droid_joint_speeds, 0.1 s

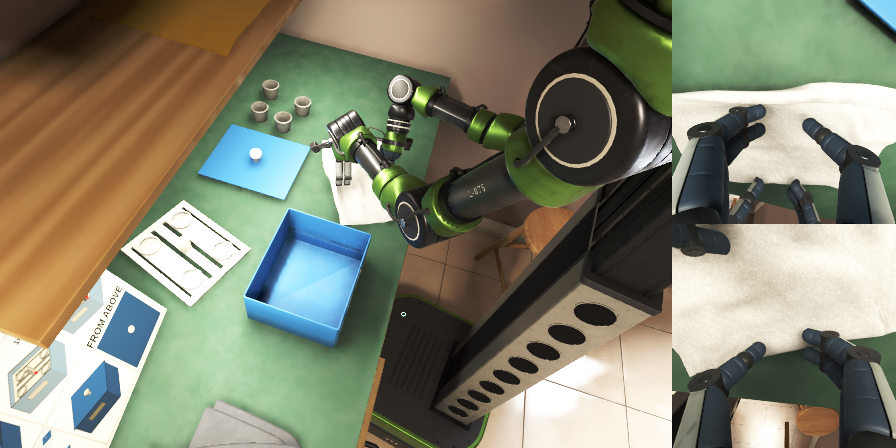R joints 11 -9 94 36 -105 58, 381 -210 36, 6 4 -100, 39 -92 -1, 40, tips 0 -29 146, 12 28 147, -12 28 146. L joints -39 18 62 21 -43 152, 481 -146 32, -6 -4 -100, 54 -84 0, 40, tips 0 29 146, 12 -28 147, -12 -28 147. Torso joints 760. Base. Camera 183 618 934, 21 -54 -81, -88 -47 9

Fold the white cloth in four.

[0.03, 0.02, -0.14, 0.03, 0.10, -0.06, 0.68, 0.000, 0.000, 0.000, 0.000, 0.000, 0.000, 0.000, 0.000, 0.000, 0.01, 0.07, -0.20, 0.07, 0.12, -0.09, 0.68, 0.000, 0.000, 0.000, 0.000, 0.000, 0.000, 0.000, 0.000, 0.000, 0.000, 0.000, 0.000, 0.00]
